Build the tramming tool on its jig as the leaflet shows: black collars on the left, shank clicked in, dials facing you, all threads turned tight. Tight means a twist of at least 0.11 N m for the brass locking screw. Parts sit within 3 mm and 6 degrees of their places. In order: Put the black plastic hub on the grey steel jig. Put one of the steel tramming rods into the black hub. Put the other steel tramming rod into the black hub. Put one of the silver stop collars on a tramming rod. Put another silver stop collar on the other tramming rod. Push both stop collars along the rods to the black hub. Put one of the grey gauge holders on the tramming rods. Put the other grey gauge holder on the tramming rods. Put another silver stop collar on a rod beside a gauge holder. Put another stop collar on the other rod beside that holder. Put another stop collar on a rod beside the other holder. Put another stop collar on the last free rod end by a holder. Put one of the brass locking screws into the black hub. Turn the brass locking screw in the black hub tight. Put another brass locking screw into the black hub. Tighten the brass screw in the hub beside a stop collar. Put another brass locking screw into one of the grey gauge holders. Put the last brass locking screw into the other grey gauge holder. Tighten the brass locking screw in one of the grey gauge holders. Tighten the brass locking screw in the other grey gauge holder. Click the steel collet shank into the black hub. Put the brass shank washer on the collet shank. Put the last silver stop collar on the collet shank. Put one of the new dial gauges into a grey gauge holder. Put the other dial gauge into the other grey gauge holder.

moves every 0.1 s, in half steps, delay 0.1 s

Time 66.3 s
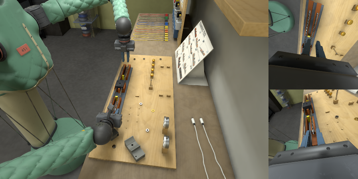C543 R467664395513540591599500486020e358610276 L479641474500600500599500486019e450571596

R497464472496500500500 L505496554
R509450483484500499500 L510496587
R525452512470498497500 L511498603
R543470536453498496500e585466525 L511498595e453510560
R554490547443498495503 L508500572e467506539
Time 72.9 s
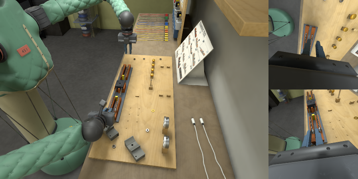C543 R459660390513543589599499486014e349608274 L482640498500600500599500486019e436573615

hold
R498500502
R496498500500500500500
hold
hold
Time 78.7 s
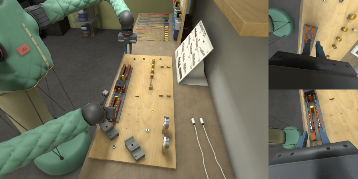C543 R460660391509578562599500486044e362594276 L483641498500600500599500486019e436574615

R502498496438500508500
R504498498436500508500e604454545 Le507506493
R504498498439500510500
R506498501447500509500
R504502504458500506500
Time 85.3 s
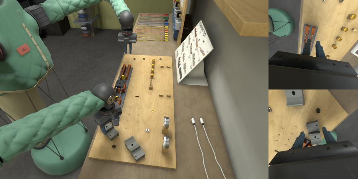C543 R465663364500600501426501433061e373584280 L482641498500600500599500486019e436573615

hold
hold
hold
hold
hold
R500498504
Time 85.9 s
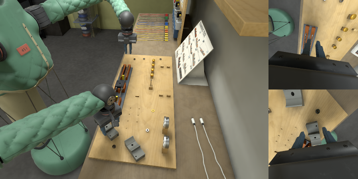C543 R465663364500600500426500433061e373584280 L482641498500600500599500486019e436573615

hold
R498496504
hold
hold
R496518502
R497540506
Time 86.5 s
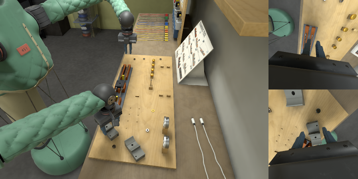C543 R465663365500600500426500433061e374584280 L482641498500600500599500486019e436573615

R496552504
R498546502
R498528502
hold
hold
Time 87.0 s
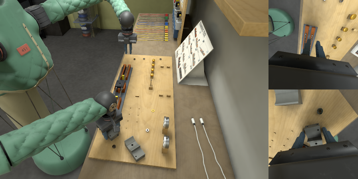C543 R465674365500600500426500433061e375588281 L483641498500600500599500486019e436573615

hold
R498496500500500500472
hold
hold
hold
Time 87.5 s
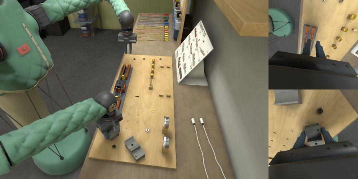C543 R465674365500600500426500433046e375588281 L482641498500600500599500486019e436573615

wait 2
R498474500e508488503 Le507506493
R498450502500494500500e506480503
R497436506500472500500e506476503
R495444514500444500500e510486505
R496456522500418500500e519482508
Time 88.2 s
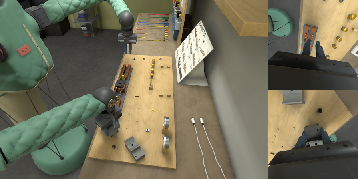C543 R465665366500600500435500424046e374584281 L482641498500600500599500486019e436574615

R493476531500404500500
R493486533500396500500
R493492531500394500500e525500512
R495494529500390500500e525498512
R494496527500394500500e525498512
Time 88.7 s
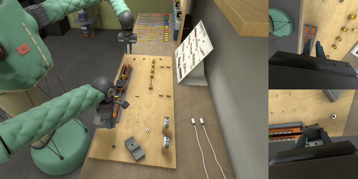C543 R464660373500600500518500402046e378582283 L483641498500600500599500486019e436574615

R493496529500394500500e527500514
R493496531500394500500e527498514
R491500535500396500500e532502517
R491502539498402500500e536504519
R493512537498424500500e538506521
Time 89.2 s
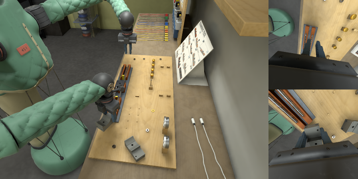C543 R462661381500600500590500457046e383581286 L482641498500600500599500486019e436573615

R494524527500452500500e530512515
R497518514500478500500
R498504504500494500500
hold
R498496500500500500500
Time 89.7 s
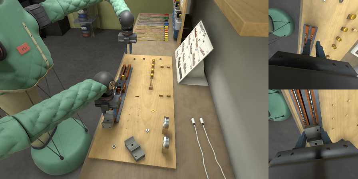C543 R462665385500600500599500486046e387583287 L482641498500600500599500486019e436573615

hold
R498496500
hold
hold
hold
R498496498
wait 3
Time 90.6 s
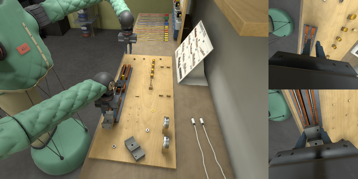C543 R462665385500600500599500486046e386583287 L482641498500600500599500486019e436573615

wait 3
R496498504
R499498508
R499498510
hold
R498498504
R499498506
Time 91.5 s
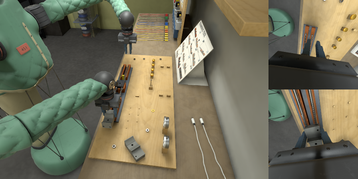C543 R462665387500600500599500486046e388583288 L482641498500600500599500486019e436573615

R499498510
R499498512
R499498514
hold
hold
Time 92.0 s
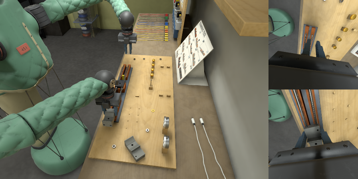C543 R462665389500600500599500486046e390583289 L482641498500600500599500486019e436573615

R498498500
hold
R498498502
R499498512
R500498526
R503498536
R504498540
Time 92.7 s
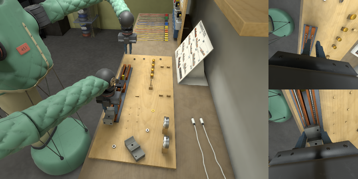C543 R463665394500600500599500486046e393583291 L482641498500600500599500486019e436573615

R504498550e549498536
R505498560e556498541
R506498570e563502549
R506498568e558506547
R505498556e548504538
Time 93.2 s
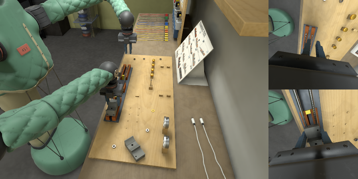C543 R465665409500600500599500486046e405582301 L482641498500600500599500486019e436574615

R503498536
R500498518
hold
hold
hold
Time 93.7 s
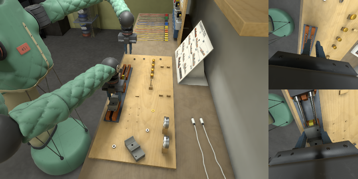C543 R466665414500600500599500486046e409582304 L482641498500600500599500486019e436573615

hold
R496498500500500500512
hold
hold
hold
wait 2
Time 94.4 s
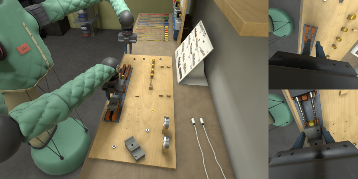C543 R465665414500600500599500486058e409582304 L482641498500600500599500486019e436573615

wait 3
R498474500 L499500468500498500500
R498450498 L502504434500494500505
R499434492 L505510395500492500500e574498405
R496440478 L507514375500490500511
R491454441 L507514359500488500500
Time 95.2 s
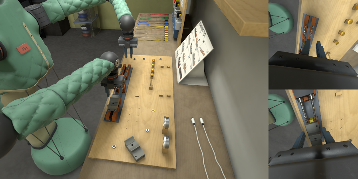C543 R465654412500600500599500486058e407578302 L484643479499600500600501491030e448572599

R487476401e429494444 L505514361500486498507e576508369
R485484375e409500432 L505514359500484498500e568506365
R484486365e402504435 L505512361500480498508e562508360
R484486365e400510441 L506514365500478500500e554516361
R486486367e403510448 L508514367500476500510e546520361
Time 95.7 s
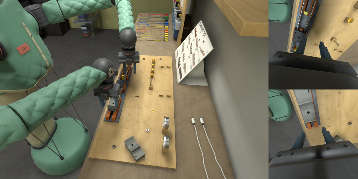C543 R462650381500600500599500486058e382577285 L486648443499600501600501507045e464573566

R486486369e408510454 L508516367498474498500e536520362
R486486367e408510460 L508516365498472498508e530522361
R484484371e415512468 L508514367498474498500e522520361
R486482369e419512473 L510512365498474498500
R486484365e422510477 L510514363498474498500
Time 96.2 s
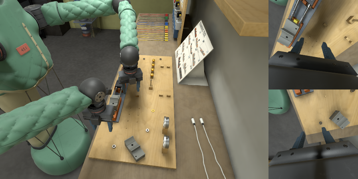C543 R459647347500600500599500486058e356579274 L489652408499600501595500530063e471576531

R484486367 L508514365500474498500
R484484367 L508514365500478498500
R486484371 L508514367498480498500e483530353
R486484369e451508492 L510514367498482498500e474532348
R486486371e459502494 L510512369498486498500e464534345
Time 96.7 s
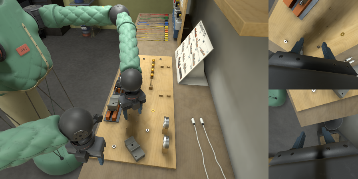C543 R455644312500600500599500486058e336583270 L491657372499600501587500549063e469581496

R484482369e465500495 L508512365498488498500e451536338
R485486375e472508497 L509516373498490498500e446542342
R486486393e486506499 L505520403498492498500e446540370
R491490421e498502500 L505524439
R495492462 L506516475
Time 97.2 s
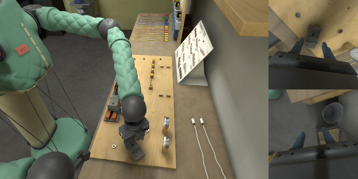C543 R452642282500600501599500486058e326583269 L493663343499600501583500556063e458588465

R499492490
hold
R498496504 L496496504500500500500
hold
hold
